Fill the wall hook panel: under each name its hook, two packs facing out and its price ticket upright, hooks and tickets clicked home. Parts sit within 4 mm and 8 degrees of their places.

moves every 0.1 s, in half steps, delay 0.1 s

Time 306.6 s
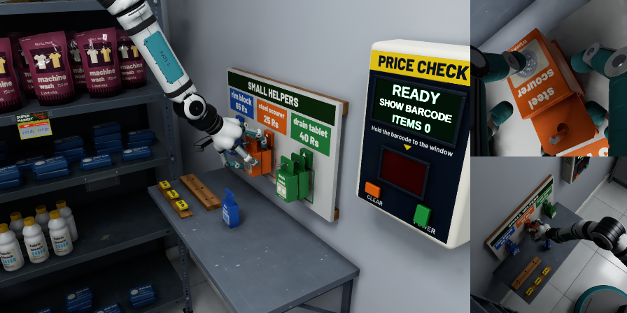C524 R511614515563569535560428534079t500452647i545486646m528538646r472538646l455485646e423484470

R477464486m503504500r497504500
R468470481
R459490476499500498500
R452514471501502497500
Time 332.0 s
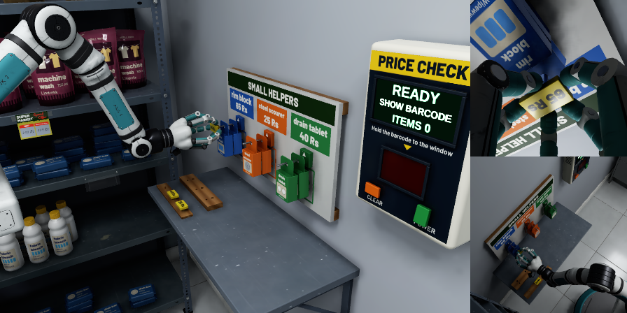C524 R483606551588497547497400499030t500476645i529491645m512519645r487518645l469491646e394519485

Rt500491500i507497500m507508500r494509500l494497500
Rt500489501i507497501m509511501r493509501l492496500
Rt500491502m507508502r494508502l495497501
Ri502499502l498499501
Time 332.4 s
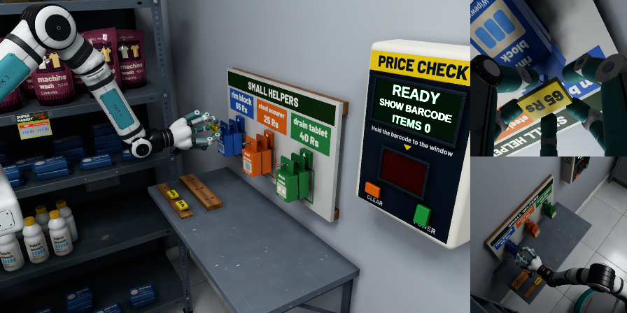C524 R483606551588497547497400499045t500469645i534489645m517525645r482525645l464489646e394519485

Ri500500501l501500501
Ri498500500l503501500
Rl503501500
Rl503501500
R498498496
R490498491
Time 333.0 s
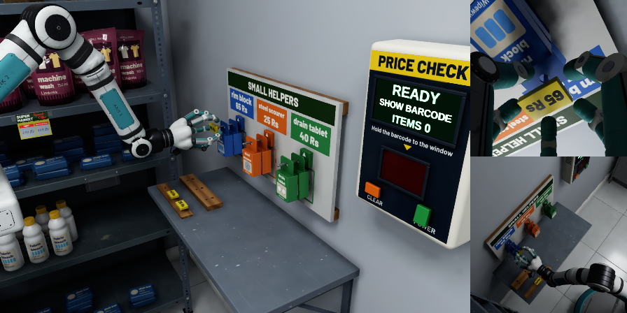C524 R483606551588497547497400499055t500465646i535488646m521529646r479529646l465488647e394519485

R482498488t500501500m499499500r501499500l501501500
R481498486t500504500i496502500m497496500r503496500l504502500
R481498486t500508500i492503500m495493500r505493500l508502500
R486500489501500502500t500510500i490504500m494491500r506492500l510503500
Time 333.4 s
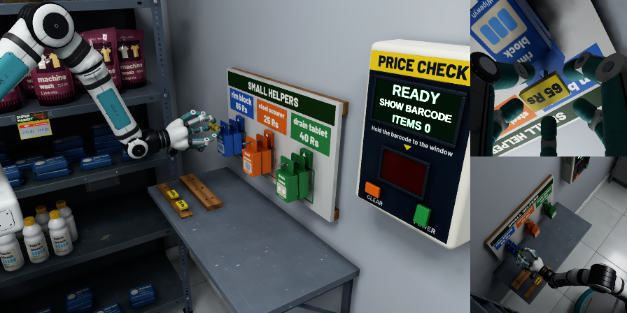C524 R480606549588497547497400499052t500466646i534489646m520528646r480528646l467489647e393517485

R492500492502500505500t500511500i489504500m493491500r507491500l511503500
R496500495502500505500t500511500i489503500m493491500r507491500l511504500
R498498496502500504500t500504500i493502500m497496500r503496500l505502500
Rt500504501i495501500m497496500r503496500l506502500
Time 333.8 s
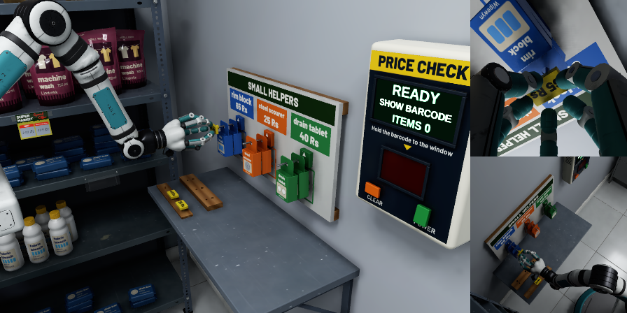C524 R478607548588499547500400498028t500479646i522493647m513518647r487518647l478493647e392516485

Rt500501500i498501499m498497499r502497499l503501499
Rt500506497i492503495m495492495r505492495l509503495
Rt500502500i497501500m499498500r501498500l503501500
Rt500501500i499500500m499499500r501499500l502500500
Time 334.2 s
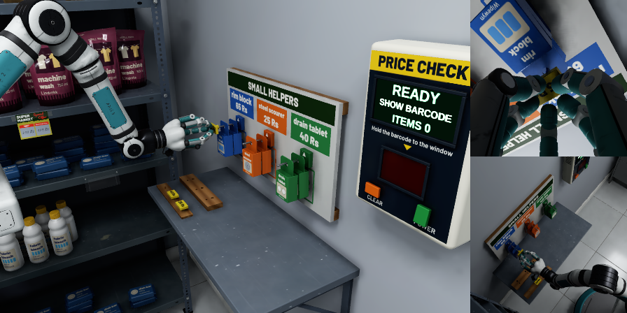C524 R478607548588500547501400498017t500483646i517495645m509513646r491513646l484495646e392516484

Rt500505498i494502497m496494497r504494497l507502497
Rt500501501i500500501m500500501r500500501l500500501
Rt500501500i499500500m499499500r501499500l502501500
Rt500506497i492503496m495493495r505493495l508503495
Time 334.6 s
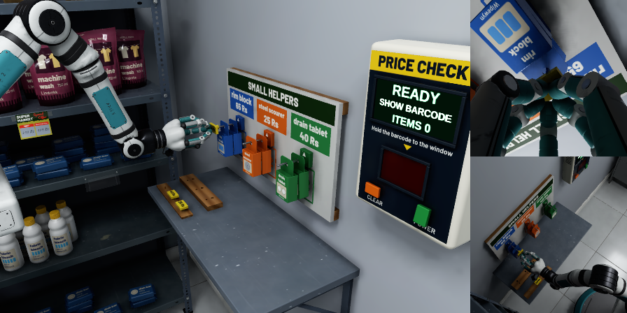C524 R478607548588500547501400498011t500486646i514495645m508510645r492511645l488496646e392516484

Rt500500501i500500501m501501501r499501501l499500501
Rt500502499i498501499m498497498r502497498l503501498
R504498498t500501500i501500500m499500500r500499500l501500500
R507498501t500499500i502500501m501502501r499502501l498499501
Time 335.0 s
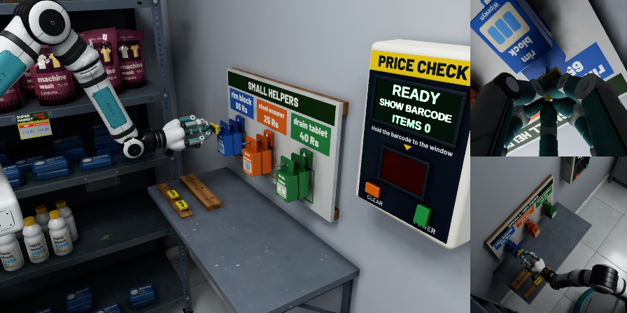C524 R478607548588500547501400498008t500488645i512496645m507509645r493509645l489496645e392516484

R510498502t500498501i502500502m502503502
R510498502
R507498501497500499500i500500501
R507496501l499500501
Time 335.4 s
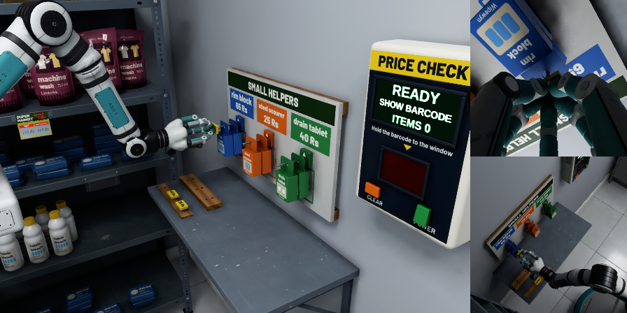C524 R480607549588500547501400498012t500486646i513496646m508511646r492511646l487496646e393516485

R512496503
R518496507r500500501l499500501
R524496511499500498500i501499501
R530496513r499500501l498499501
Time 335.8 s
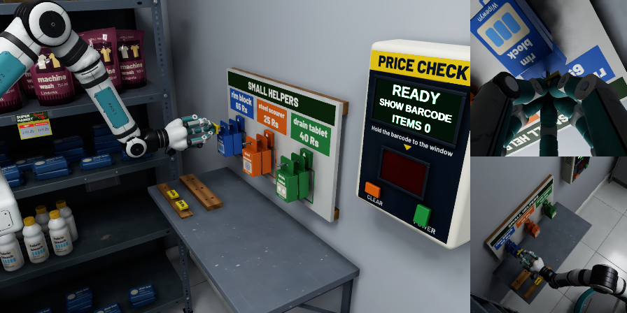C524 R480607549588500547501400500012t500486646i513496646m508511646r492511646l487496646e393517485

R530498513m502501501r499501501
R527498512
R521498508i501499502m502502502l498500502
R512498503r499501502
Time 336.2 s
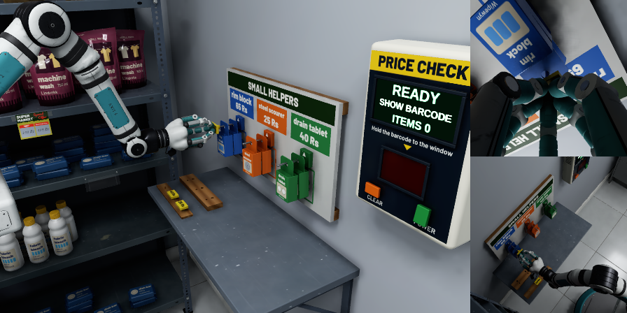C524 R480607549588500547500400500012t500486646i513496646m508511646r492511646l487495646e393517485

R501498497
R492498492i502498502m503502502r499502502l497500502
R491498493
R493496494i501499500m501500500r500501500l499500500
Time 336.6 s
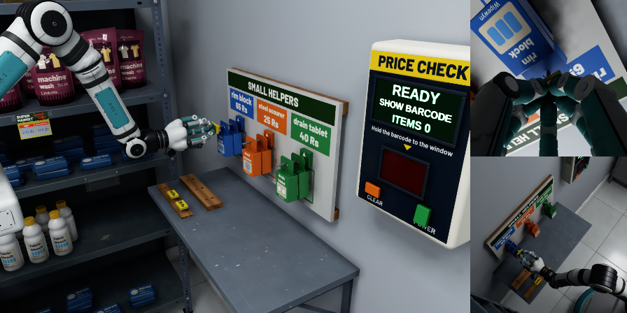C524 R480607549588500547500400500014t500486646i514495648m510513648r491512648l485496648e393516485

Ri500501499m499499499r500499499l501500499
Ri499501499
hold
hold
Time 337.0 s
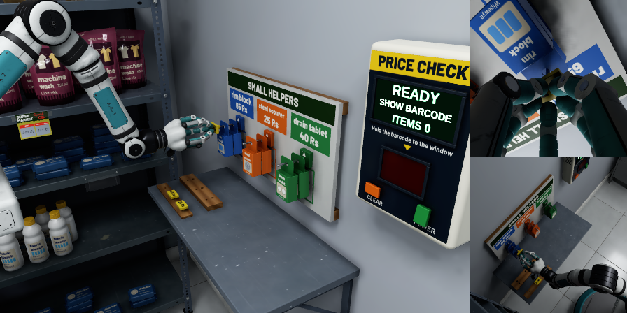C524 R479607548588500547500400500013t500486646i514495647m509512647r491512647l486496647e392516484

R492498492501498502500t500497500i503499500m501503500r498503500l497499500
R484498489500498504500t500493500i507498500m503505500r496506500l494498500
R480500485497496512500t500490500i510497500m505508500r494508500l491497500
R477506482494494520500t500489500i511497500m507509500r493510500l489496500
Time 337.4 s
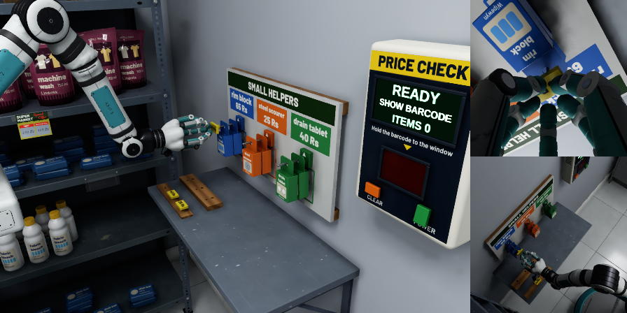C524 R476607547587505548505400501024t500479646i519494647m511516647r488516647l481494647e391513482

R475512478490494528500t500489500i511496500m507510500r493510500l488496500
R476520475489494531500t500489500i511496500m508510500r493510500l488496500
R478524475490492533500t500489500i512496500m507510500r493510500l488496500
R481528476488494533500t500491500m506508500r495508500l491497500
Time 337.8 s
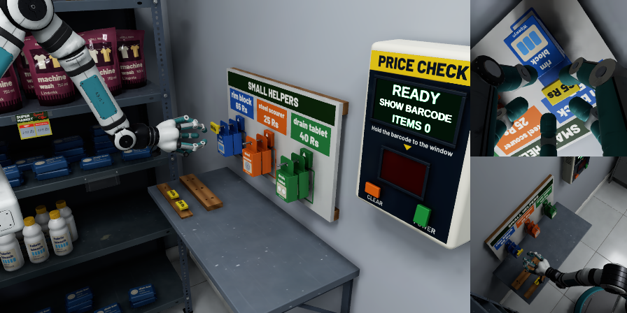C524 R470613542581527552527404509052t500466646i532489647m520527647r480527646l468490647e386505475

R483528477488496533500i506498500
R484528479488496533500
R486526478486496532500r499501500
R488526477486496532500
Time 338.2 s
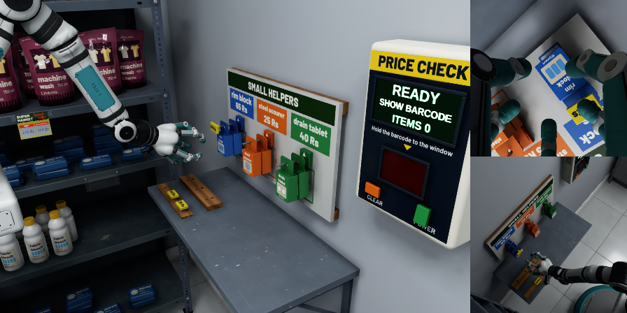C524 R467619538571549550546413518063t500460646i538488647m523532647r477532647l462488647e385502471

R487528480486498532500
R487530480483498531500
R488530481481498532500
R489528481481500530500
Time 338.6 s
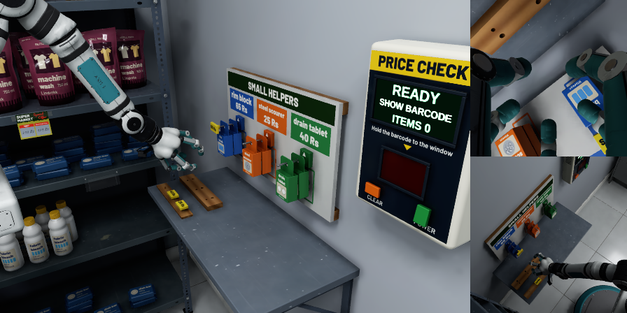C524 R464627534556570544565430528064t500460646i538488647m524532647r477532647l462488647e384500467

R489528479481500530500
R488530481481500530500
R489532481481500530500
R489532481480500528500
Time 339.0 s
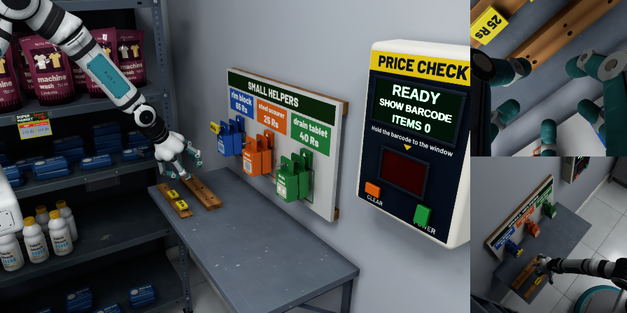C524 R461634530538587533579451537064t500460646i538488647m524532647r477532647l462488647e386501467

R488532483480498528500
R489532485480498528500
R491534484477500527500
R491536484476500526500
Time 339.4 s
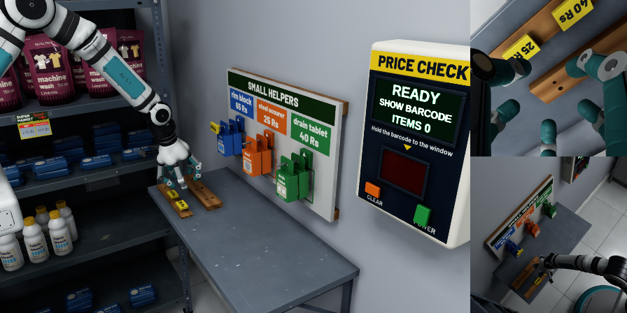C524 R458643526515598516587480544064t500460646i538488647m524532647r477532647l462488647e394508472

R492536486478500520500
R493532490481500517500
R497522493486500513500
R498514496492500508500
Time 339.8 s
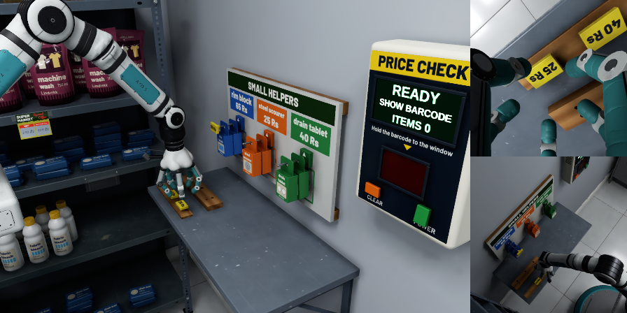C524 R456650524502600502589497546064t500460646i538488647m524532647r477532647l462488647e398514476

R499506498497500503500
hold
hold
R499508498502498499500
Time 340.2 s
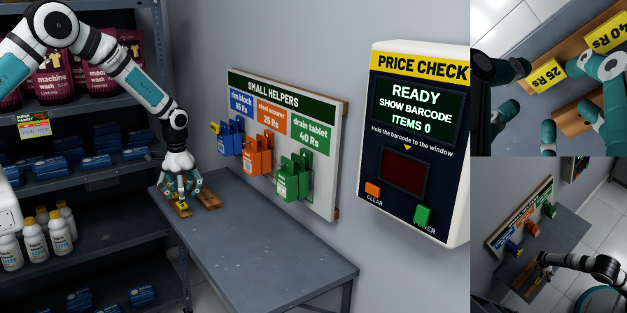C524 R456651524500600500589500546064t500460646i538488647m524532647r477532647l462488647e400517477

R501522497502496499500
R500536496
R501544497t500501500i498501500m499499500r501499500l502500500
R499536498t500505500i495502500m497496500r503496500l505501500
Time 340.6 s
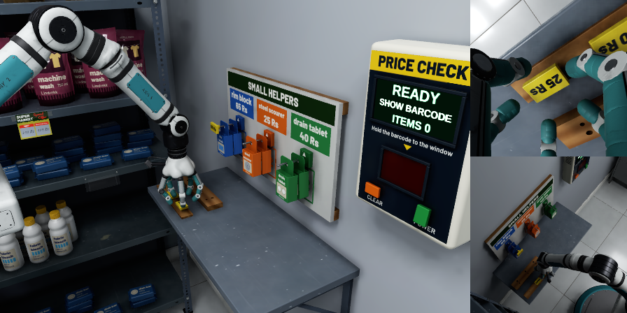C524 R456657524500600500588500548064t500460646i538488647m524532647r477532647l462488647e402519479

R498522496
R498508496t500503499i496501499m497496499r502496499l504502499
Rt500508497i489504496m493490496r507490496l511504496
R499498498t500501500i499500500m500499500r500499500l500501500
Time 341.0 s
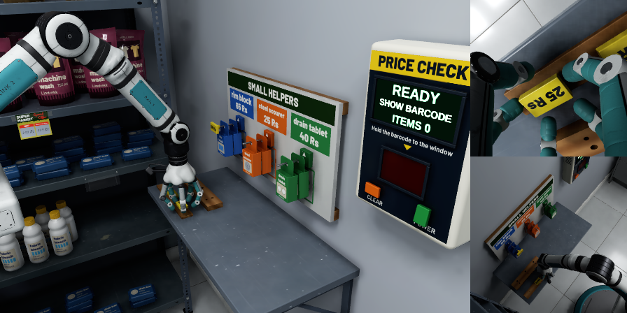C524 R456662523500600500588500548054t500465646i533489646m520528646r479528646l467489646e404523480

Rt500501501i499500501m500500501r500500501l501500501
Rt500502502i503499502m499499502r501499502l497498502
Rt500507501m496495501r504495501
Rt500510500m494492500r506492500
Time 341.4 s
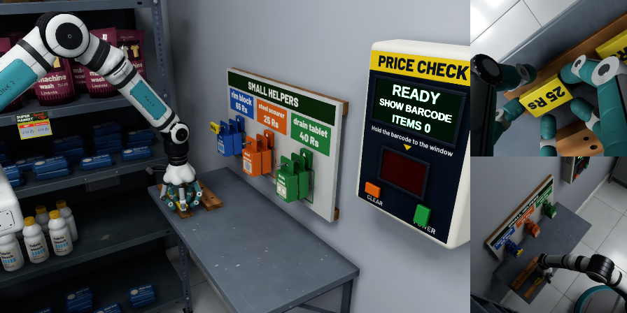C524 R456662524500600500588500548046t500469647i531490647m518525647r481525646l468490647e404523480

Rt500502499i496501499m499498499r501498499l504501499
Rt500506497i487504496m495493496r505493496l513505496
Rt500502500i497501500m499498500r501498500l503501500
Ri501499500m498498501r501498501l499500500
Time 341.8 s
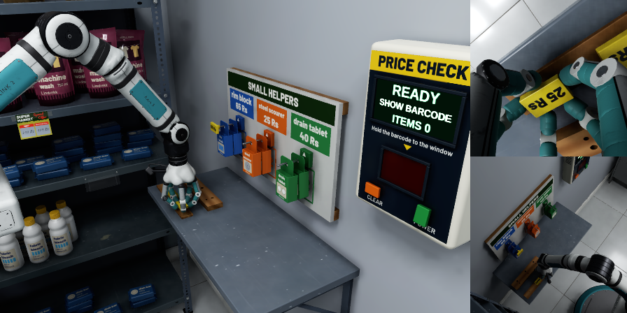C524 R456662523500600500588500548031t500476645i529491646m514519645r486519645l471491646e404523480

Rt500499500i495501498m499499500r501500500l505501498
Rt500506496i485504493m494492494r506492494l515504493
Rt500512493i478507489m490485489r511486489l522507489
Rt500513493i478507489r510486490l523507489
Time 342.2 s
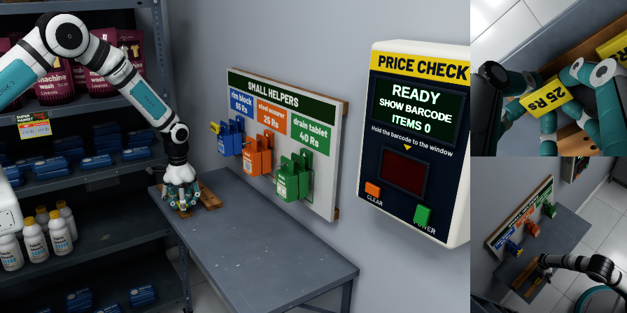C524 R456662523500600500588500548027t500477645i528491646m512517644r488517644l471491646e404523480

Rr507488493
hold
Rm493487492r505488494l522506490
Rl522505490
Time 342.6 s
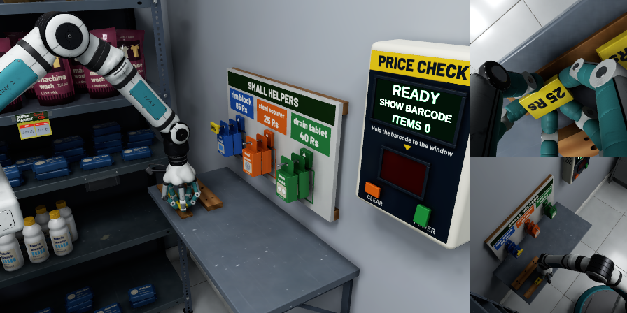C524 R456662523500600500588500548025t500478645i527492645m511516644r490516643l471491645e404523480

hold
R501492497
R501480497
R501464497504500494500
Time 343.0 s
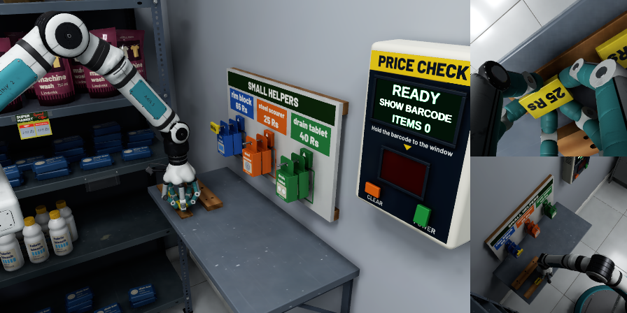C524 R456661523500600500588500548025t500477645i527492645m511516644r489516644l471491646e403523480

R504452494510500487500i478505490m494486492r504488494l523506489
R510446489515498480500
R521446484521500473500
R527448482522502471500
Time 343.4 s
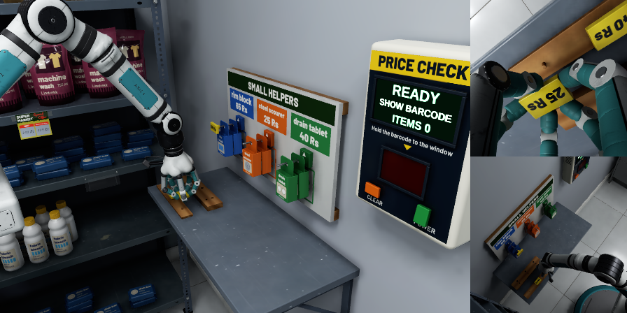C524 R458651523512599509587485548025t500477645i527492646m511516644r489516644l471491646e399514475

R529452481521500469500
R530456483521500469500
R530458483521502469500i478504489m495486493r503488495l523505489
R531458480519502468500
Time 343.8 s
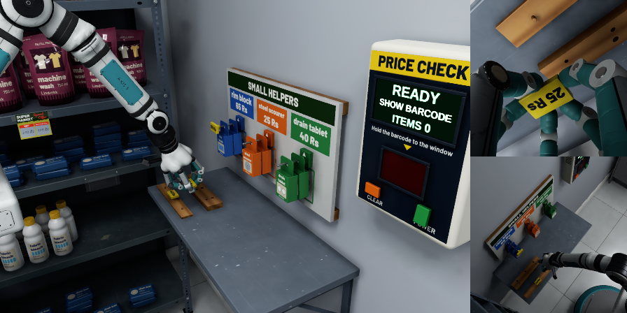C524 R466641520534590525580458542025t500477645i527492646m511516644r489516644l471491646e393505467

R531458480519500468500
R531460482519500468500
R531462480518502466500
R532460479518502466500
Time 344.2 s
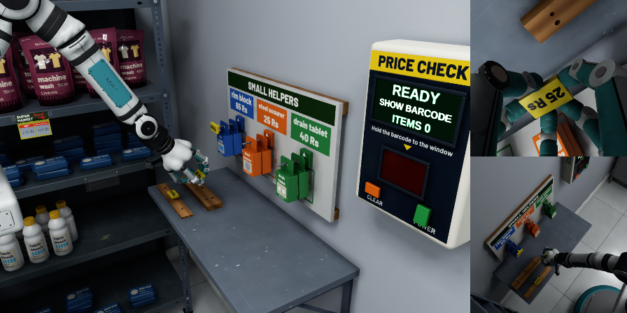C524 R473631516555575537567434534025t500477645i527491646m511516644r489516644l471491646e390501462

R533460481518502466500t500513493m495486492r502488495
R533462481516502467500
R534462483516502467500
R534462483518504466500
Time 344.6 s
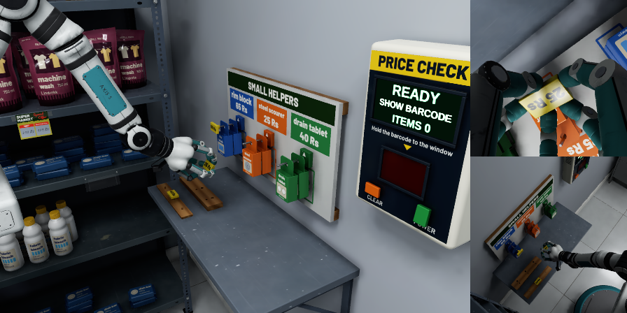C524 R482621512574550545546414522025t500477645i527491646m511516644r489516644l471491646e392501459

R536460482517504464500
R538460483515502465500
R539460485515502465500t500514493i477505489m496486493r501489495
R538462488513504466500
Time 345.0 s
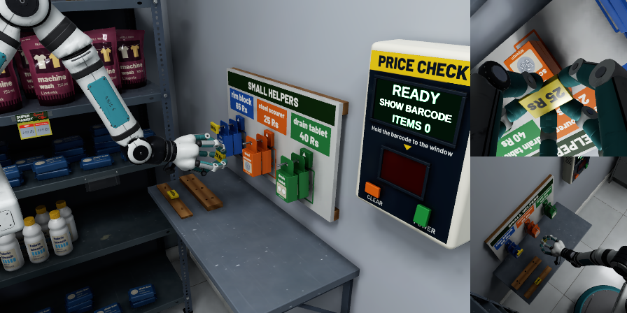C524 R490613510584527548525404511025t500477645i527491646m511516644r489516644l471491646e396504459

R536468488513504470500
R532476493511502476500
R521486498506502484500
R511492500503502492500
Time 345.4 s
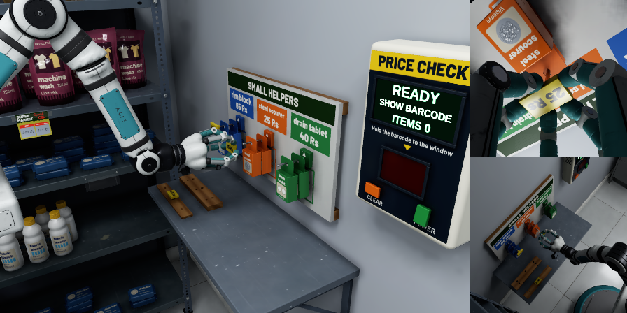C524 R498607508588506547505400503025t500477645i527491646m511516644r488516644l471491646e403510460

R502496499503500497500
R499498498t500514492m497486493r500489496
hold
hold
R504500500502500495500
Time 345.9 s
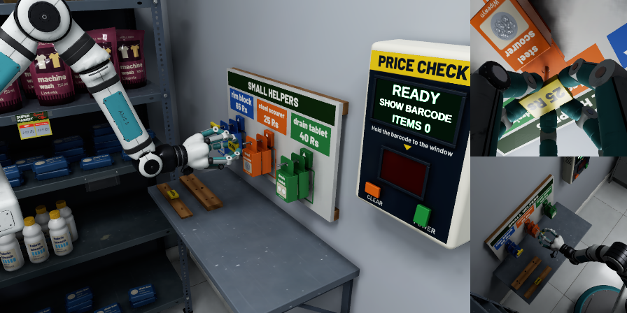C524 R499606508588503547503400501025t500477645i527491646m511516644r488516645l471491646e405511461

R510500502502500490500
R510500502
R510498502
R510496502
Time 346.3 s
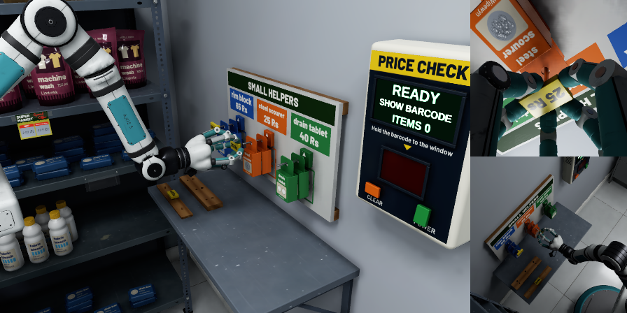C524 R501606509588499547498400500025t500478645i527491646m511516644r488516645l471491646e407514462

R508498503
R506500504
R506498504
hold
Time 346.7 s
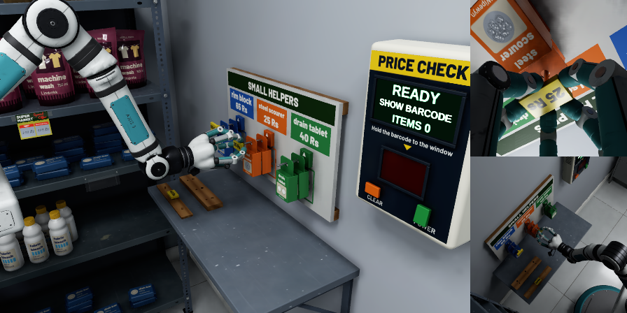C524 R503606510588499547498400500025t500478645i527491646m511516644r488516645l471491646e408515462

Rt500515492i477504488m498486493r500490496l524505488
hold
R499498498
hold
R502500499502502499500
R504500500504502498500
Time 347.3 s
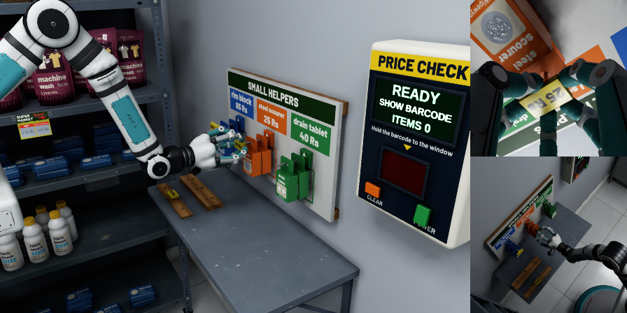C524 R503606510588499547498400500025t500478645i527491645m512516644r488516645l471491646e408515462

R503500501
Rt500511494i482503492m497490495r501493497l518503492
Rt500504498i494501498m499496498r500497499l506501498
Rt500499500i501500500m501500500r499500500l500500501
